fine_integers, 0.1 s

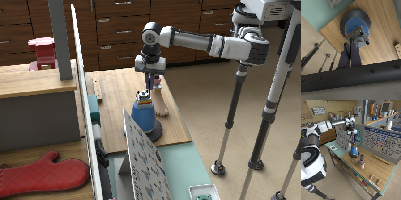R 719 206 1063, 1 -1 -100, 93 -37 1, 4. Base. Camera 988 1281 1865, -19 -76 -62, -97 23 3
71935,20559,106342,25899,17625,46,436,0,0,0

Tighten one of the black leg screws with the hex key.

71937,20463,106146,29640,10117,1,18,-2,-2,1
